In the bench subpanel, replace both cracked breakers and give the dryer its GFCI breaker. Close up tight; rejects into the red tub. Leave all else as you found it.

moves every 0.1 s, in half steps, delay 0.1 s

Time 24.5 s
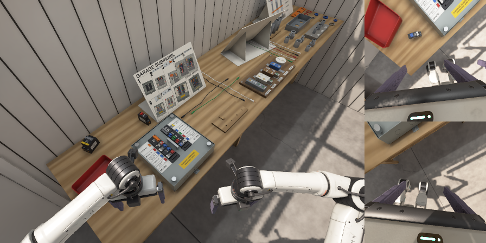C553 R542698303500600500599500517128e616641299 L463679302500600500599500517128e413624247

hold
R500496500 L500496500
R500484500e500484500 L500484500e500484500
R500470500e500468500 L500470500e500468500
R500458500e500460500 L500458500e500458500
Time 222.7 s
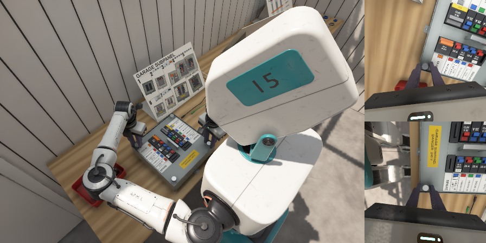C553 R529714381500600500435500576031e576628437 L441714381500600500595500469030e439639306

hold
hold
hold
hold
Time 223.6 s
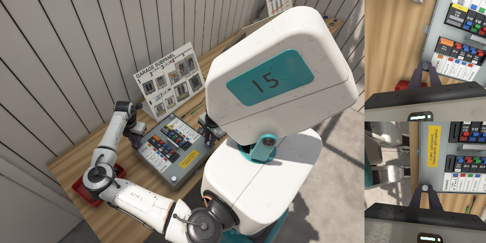C553 R529714382500600500435500576020e576628437 L441714381500600500595500469021e439639306

R501500498500508500500 L500500500500508500500
R501500498500550500500 L500500500500550500495
R501500498500594500500e498498499 L500500500500594500500e501494502
R501500498500614500500 L500500500500614500500
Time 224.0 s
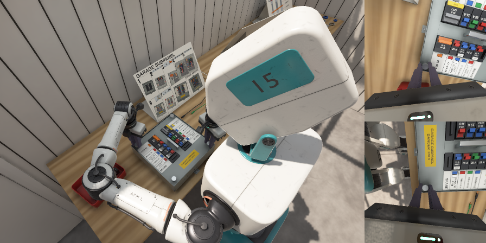C553 R529714382500600500447500585020e576629437 L441714381500600500589500454020e439639306

R501500498500618500500 L500500500499618498500
R501500498500620500500e501498502 L500500500499618498500
R501500498500620500500 L500500500500618500500
R501500498500620500500 L500500500500618500500
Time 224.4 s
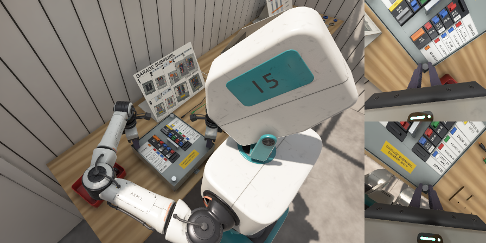C553 R529714382500600501521499598020e576629437 L441714381500600500532500405020e439639306

R501500498498618501500 L500500500500618500500
R501500498498618501500e502498499 L500500500500618500500
R501500498498620501500 L501500502500618500500
R501500498500620500500 L501500502500618500500
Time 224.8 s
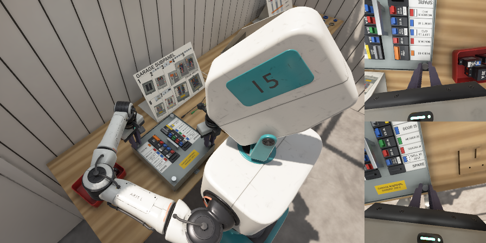C553 R529714381500600501589500545020e576629437 L441714381500600500446500416020e439639306

R501500498501620502500 L501500502499618498500
R501500498499620502500e504502501 L501500502499618498500
R501502498498620501500 L501500502500618500500
R501502498498618501500 L501500502502618499500
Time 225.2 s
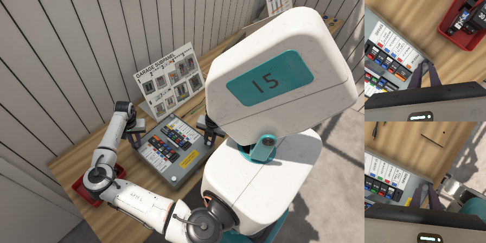C553 R529714381500600501586500448020e576630437 L441714381500600499400500501020e439640306

R501502498500618500500e501502502 L501500502499618498500
R501502498500620500500 L501500502499618498500
R501502498500620500500 L502500501499618498500
R501502498500620500500e503504503 L502500501499618498500
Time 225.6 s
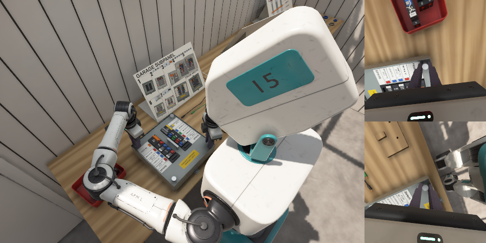C553 R529714382500600500513500401020e576630437 L441714381500600499438500578020e439640306

R501502498500620500500 L502500501499618498500
R501502498500620500500 L502500501499620498500
R501502498501620502500e503502503 L502500501499620498500e499494502
R501502498501618502500 L502500499499618498500
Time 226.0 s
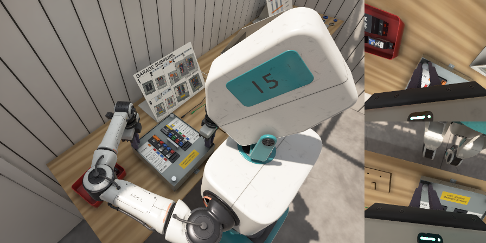C553 R529714382500600500439501421020e576632438 L441714381499600500512500599020e439641306

R501502498498618501500 L502500499499618498500
R501502498498620501500e502502501 L502500499499618498500
R501502498498612501500 L502500499500610500500
R501502498500570500500 L502500499500568500500
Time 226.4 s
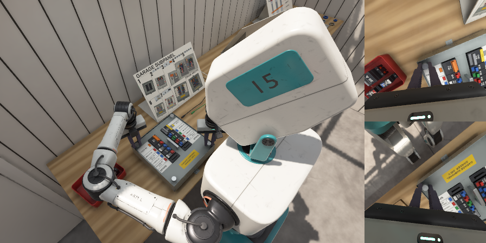C553 R529714382500600500400500498020e576632438 L441714381500600500585500552020e439640306

hold
L502500499500504500500
hold
hold
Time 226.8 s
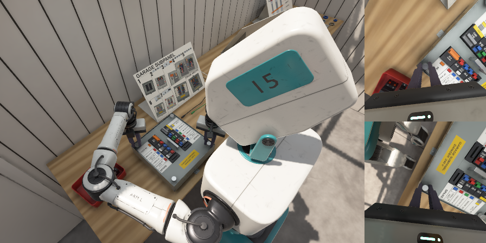C553 R529714382500600501408500539020e576632438 L441714381500600500599500514020e439640306

R501502498498502501510 L502500499498500501510
hold
hold
hold
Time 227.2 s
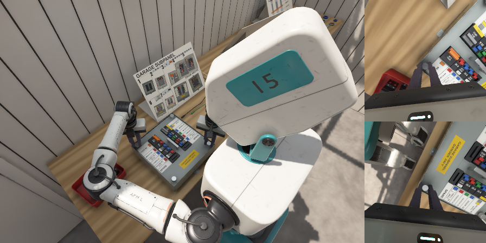C553 R529714381500600500408500539027e577633438 L441714381500600499599500513027e439640306

R500500500500492500500 L498500501500490500500
R500500500500450500500 L498500501500450500500
R500498500500406500500e500494500 L500500500502406499500
R500498500500386500500 L500500500502386499500
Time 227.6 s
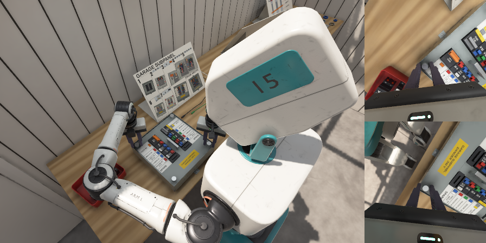C553 R529715381500600500403500524030e577633438 L441714381500600499596501529030e439640307

R500500500502382499500 L498500501500382500500
R500502500500382500500e500494500 L500500500500382500500
R500500500500382500500 L500500500501382502500
R501498502500382500500 L500500500501382502500
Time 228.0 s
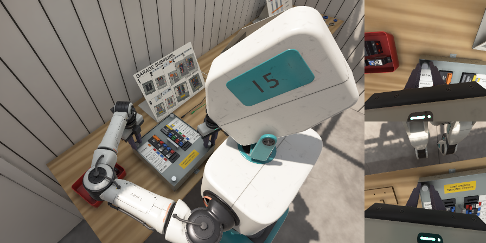C553 R529714381500600500420500440030e576632438 L441714381500600500539500592030e439640306

R500498500500382500500 L500500500500382500500
R500500500500382500500e500492500 L500500500500382500500e500494500
R500500500500382500500 L500500500500382500500
R498500501500382500500 L500498500500382500500
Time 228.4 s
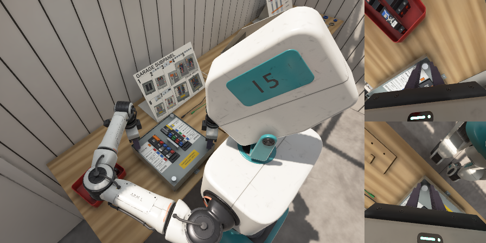C553 R530714381500600500496500400030e576631438 L441714381500600499452501588030e439640306

R500500500500382500500 L500500500501382502500
R500500500500382500500e499494498 L500500500501382502500
R500500500500382500500 L500500500502382501500
R500500500499382498500 L500500500502382501500
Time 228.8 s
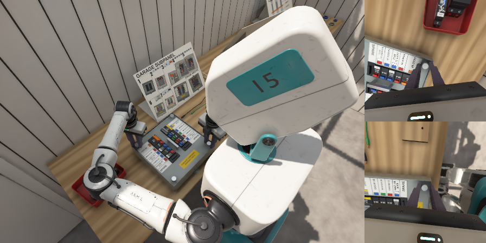C553 R529714381500600500568500427030e576630437 L441714381500600499404500528030e439640307

R500500500499382498500e498494499 L500500500500382500500e500492500
R500500500500382500500 L500500500500382500500
R500500500500382500500 L500498500500382500500
R500500500500382500500 L500500500500382500500
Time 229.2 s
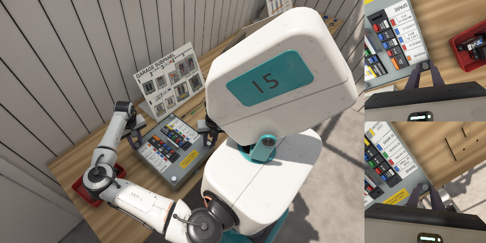C553 R529714381500600500598500519030e576629437 L441714381500600500425500433030e439639306

R500500500500384500500e497490497 L499500498500382500500
R500500500502382499500 L500500500500382500500
R500498500502382499500 L500500500501382502500
R500500500499382498500 L500500500501382502500
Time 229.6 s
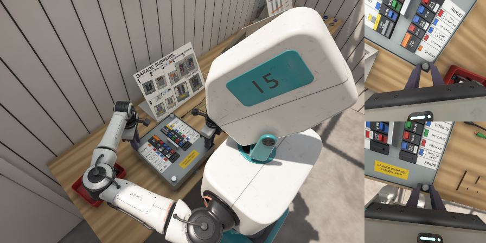C553 R529714381500600500547500588030e576628437 L441714381500600500505500400030e439639306

R500500500499382498500 L500500500500382500500
R500500500500382500500e500494500 L500500500500382500500
R500500500500390500500 L502500499500392500500
R500500500500432500500 L502500499500432500500
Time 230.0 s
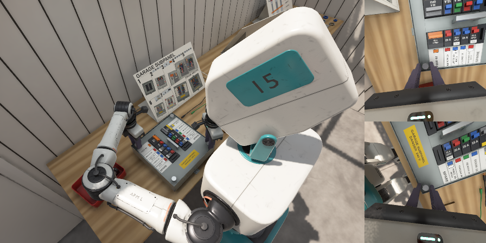C553 R529714381500600500471500596030e576628437 L441714381500600500574500433030e439639306

R500500500500476500500
hold
hold
R500500500500502500486 L500500500500500500486
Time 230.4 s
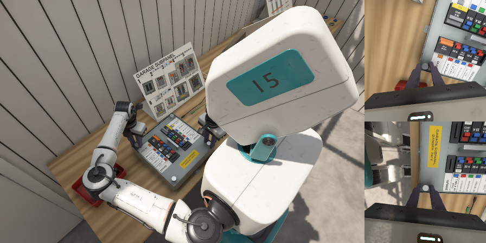C553 R529714381500600500434500575030e576628437 L441714381500600500595500469030e439639306

hold
hold
hold
hold
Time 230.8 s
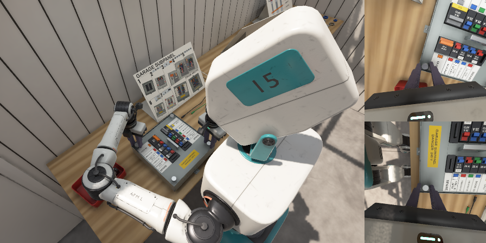C553 R529714381500600500435500576030e576628437 L441714381500600500595500469030e439639306

hold
R501500498500508500500 L500500500500508500500
R501500498500548500495 L500500500500550500494
R501500498500594500500e500498500 L500500500499594498500
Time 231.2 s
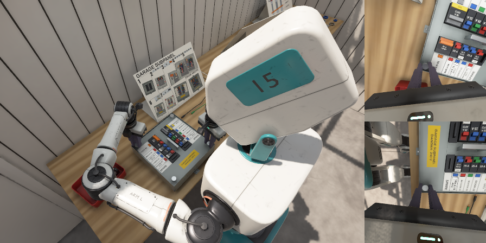C553 R529714381500600500437500577020e576628437 L441714381500600500594500467021e439639306

R501500498500616500500 L500500500499614498500
R503500497500618500500 L500500500500618500500e500494500
R503500497500618500500 L500500500500618500500
R503500497500620500500 L500500500500618500500
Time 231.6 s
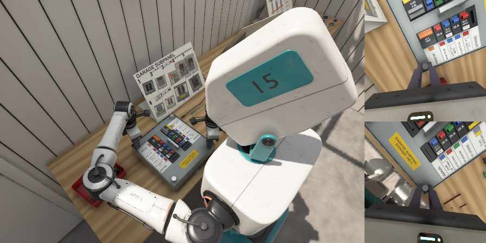C553 R529714382500600501510499600020e576628437 L441714381500600500542500409020e439639306

R503500497498620501500e504502501 L500500500500618500500
R503500497498618501500 L500500500500618500500
R503500497498618501500 L500500500499618498500
R503500497498620501500e499502498 L500500500499618498500
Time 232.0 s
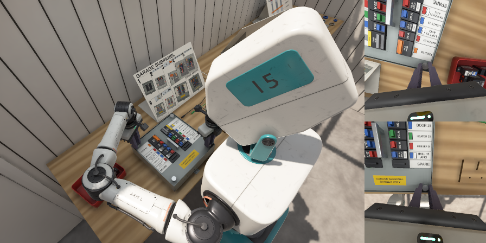C553 R529714382500600501584500555020e576629437 L441714381500600500456500410020e439639306

R501500498498620501500 L501500502500618500500
R501500498498620501500 L501500502500618500500
R501500498498620501500e502502499 L501500502500618500500
R501500498498618501500 L501500502500618500500
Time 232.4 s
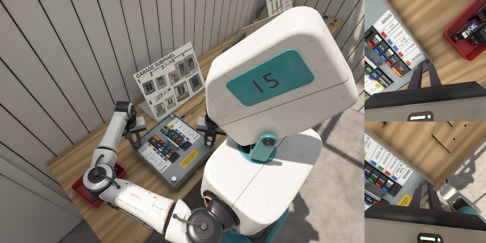C553 R529714382500600501595500469020e576630437 L441714381500600499402500478020e439640306

R501500498500618500500 L501500502500618500500
R501500498501620502500 L501500502499618498500
R501500498501620502500e500500500 L501500502499618498500
R501500498500620500500 L501500502499618498500
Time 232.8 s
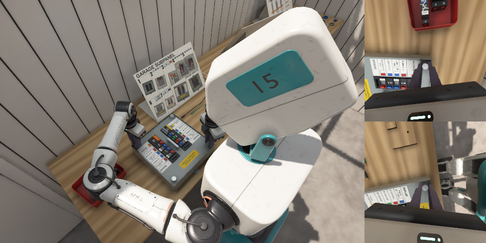C553 R529714382501600500545500411020e576631437 L441714381499600499416500554020e439640306

R501500498500620500500 L502500501501618498500
R501500498500620500500e501502502 L502500501499618498500
R501500498498618501500 L502500501499620498500
R501500498500618500500 L502500501499620498500
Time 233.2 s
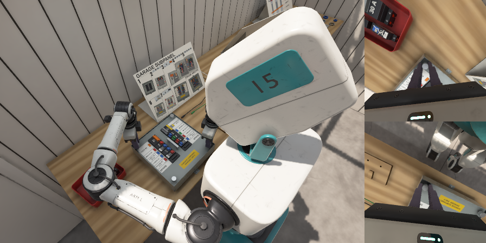C553 R529714381500600501448501415020e576631438 L441714381500600499500501600020e439640306

R501500498500620500500e501502502 L502500499499618498500
R501500498500620500500 L502500499500618500500
R501500498500618500500 L502500499500618500500
R501500498500610500500e503502503 L502500499499610498500
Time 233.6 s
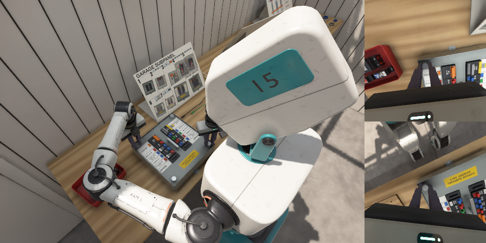C553 R529714381500600500401500487020e576632438 L441714381500600500579501562020e439641306

R501500498500570500500 L502500499499568498500
R501500498500526500500 L500500500500524500500
hold
hold
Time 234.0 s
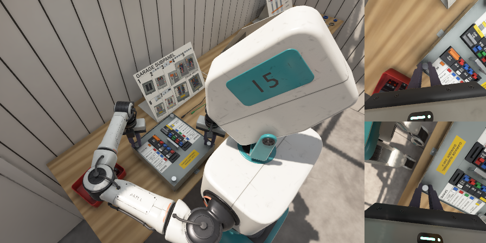C553 R529714381501600501408500539020e576632438 L441714381500600500599500513020e439641306

R501500498498500501510 L500500500500500500510
hold
hold
hold
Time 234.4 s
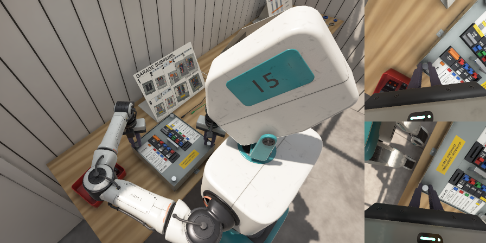C553 R529714381500600500408500539021e576633438 L441714381500600500599500513020e439641306

hold
R501500502
R501500502500492500500 L500500500500490500500
R500500500500450500500 L500500500500450500500
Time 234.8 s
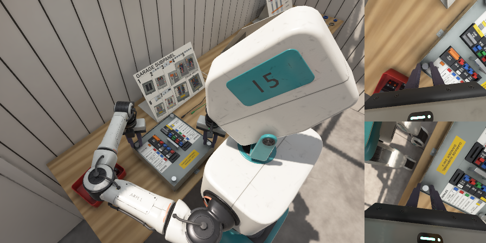C553 R529714381500600500408500538030e577633438 L441714381500600500599500514030e439641306

R500500500500406500500 L500500500500406500500
R500500500500386500500e498492499 L500500500500386500500e498492501
R500500500500384500500 L500500500501382502500
R500500500500382500500 L500498500501382502500
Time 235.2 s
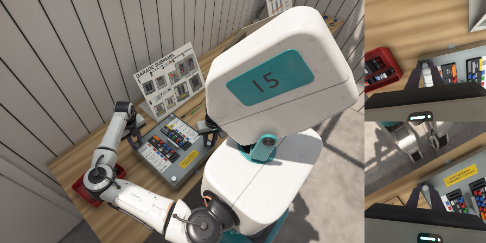C553 R529714381500600500402500481030e577632438 L441715381500600499575500567030e439640306

R500500500500382500500e500494500 L500500500500382500500
R500500500500382500500 L500500500500382500500
R500500500500382500500 L500500500500382500500
R500500500500382500500e500494500 L500498500501382502500
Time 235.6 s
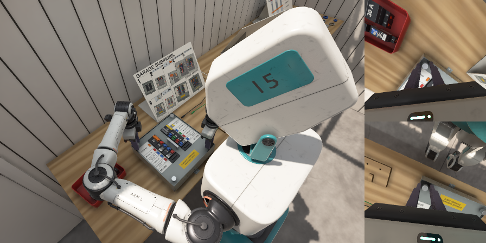C553 R529714381501600500464500407030e576631437 L441714381500600499483501599030e439640307

R500500500500382500500 L500500500501382502500
R500498500500382500500 L500500500502382501500
R500500500500382500500 L500500500502382499500
R500500500500382500500e499494498 L500500500500382500500
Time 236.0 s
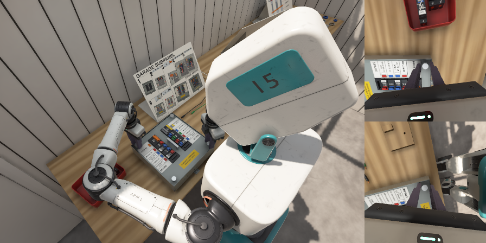C553 R529714381500600501550500413030e576631437 L441714381500600500413500548030e439640306

R500500500499382498500 L500500500500382500500
R500500500499382498500e498498499 L500498500501382502500e500492500
R500500500500382500500 L500498500501382502500
R500500500500382500500e502494501 L501500502500382500500
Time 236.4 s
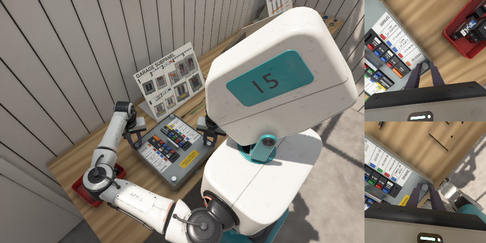C553 R529714381500600501599500485030e576630437 L441714381500600500408500462030e439640306

R501500502499382498500 L500502500500382500500
R499500502499382498500 L500500500501382502500
R500500500500384500500e502494501 L500500500501384502500
R500498500500384500500 L500500500500382500500
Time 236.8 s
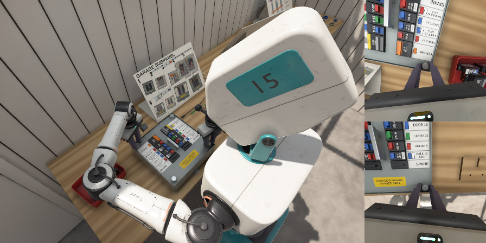C553 R529714381500600500573500568030e576630437 L441714381500600500472500404030e439639306

R500498500500382500500 L499500498500382500500
R500500500500382500500 L500500500500382500500
R500500500500382500500e497492497 L500500500500382500500
R500500500502382499500e495490497 L502500499500382500500e501492502
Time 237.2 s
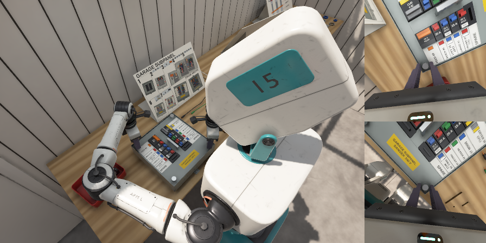C553 R529714381500600500504500600030e577629437 L441714381500600500548500412030e439639306

R500500500500390500500 L500500500501390502500
R500500500500432500500 L500498500501432502500
R500500500500476500500 L500498500500476500500
hold
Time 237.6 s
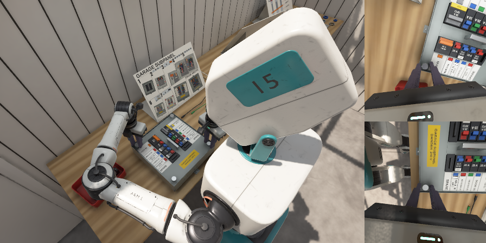C553 R529714381500600500435500576030e576628437 L441714381499600500595501469030e439638306

hold
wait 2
L501502502
hold
hold
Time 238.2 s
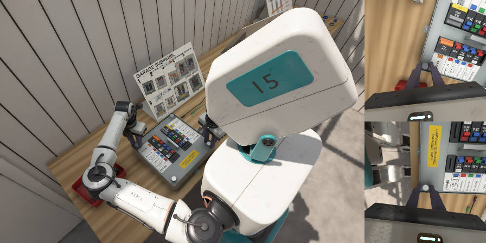C553 R529714381500600500435500576030e576628437 L441714381500600500595500469030e439638306

hold
R500500500500500500483 L498500501500500500483
hold
L500500500
hold
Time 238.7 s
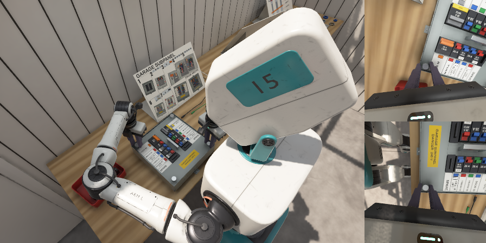C553 R529714382500600500435500576021e576628437 L441714381500600500595500469024e439638307

hold
hold
R502500499500526500500 L500500500500526500500
R502500499500572500490 L500500500500572500490
R502500499500604500500e498498499 L500500500500604500500
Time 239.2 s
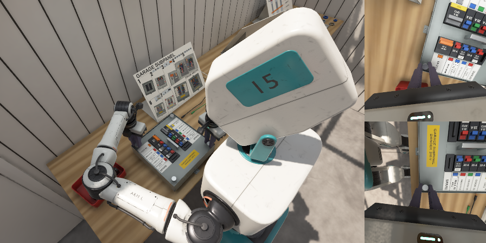C553 R529714382500600500441500580020e576628437 L441714381500600500592500462020e439638307

R502500499500614500500 L500500500500612500500
R502500499500614500500 L498500501500612500500
R502500499500614500500e500500500 L498500501499614498500
R502500499500614500500 L498500501499614498500
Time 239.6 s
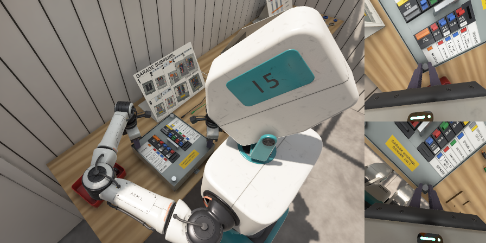C553 R529714382500600500507500600020e576629437 L441714381500600500545500411020e439639306

R502500499500614500500 L499500502500614500500
R502500499500616500500 L499500502498614501500
R502500499498616501500e502500499 L499500502500614500500
R502500499498614501500 L499500504500614500500
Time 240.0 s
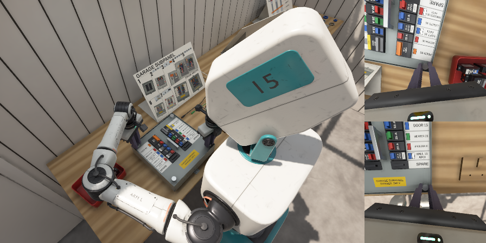C553 R529714381500600501580500560020e576630437 L441714381500600500461500408020e439640306

R502500499500614500500 L499500504500614500500
R502500499500614500500e500500500 L499500504500614500500
R502500499498614501500 L499500504502614499500
R502500499498616501500 L501500504502614499500
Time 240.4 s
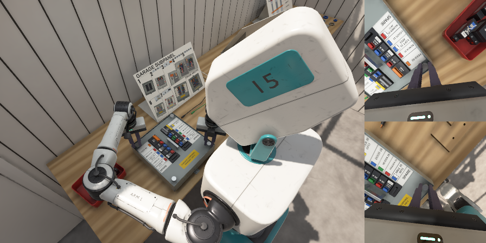C553 R529714381500600501594500467020e576630437 L441714380500600499402500480020e439640306

R502500499500616500500 L501500504502614499500
R502500499500614500500e500498500 L501500504502614499500
R502500499500614500500 L501500504501614498500
R502500499500614500500 L503500503499614498500
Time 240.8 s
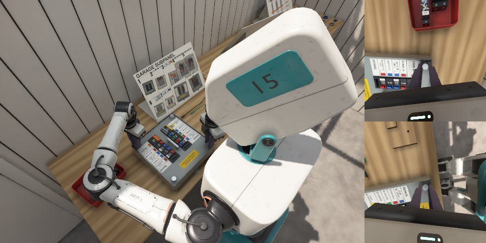C553 R529714381500600500536500407020e576630437 L440714380499600499421500562020e439640306

R502500499500614500500 L503500503499614498500
R502500499500614500500e498500499 L503500503499614498500e499496504
R502500499500616500500 L503500503499614498500
R502500499500616500500 L503500503499614498500
